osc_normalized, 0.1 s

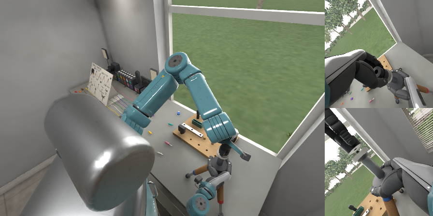R 421 228 233, 8 99 -9, 100 -9 -3, 34, tips 16 22 123, 24 74 124, 6 67 124. L 422 197 353, -2 -2 -100, -65 -76 3, 30, tips 15 -22 124, 24 -67 126, 6 -68 125. Base. Camera 215 -142 863, -4 76 -65, 100 0 -6

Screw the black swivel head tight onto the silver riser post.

[0.000, 0.000, 0.000, 0.000, 0.000, 0.000, 0.60, 0.000, 0.000, 0.000, 0.000, 0.000, 0.000, 0.000, 0.000, 0.000, 0.001, 0.004, -0.002, 0.000, 0.000, 0.000, 0.69, 0.000, 0.000, 0.000, 0.000, 0.000, 0.000, 0.000, 0.000, 0.000, 0.000, 0.000, 0.000]
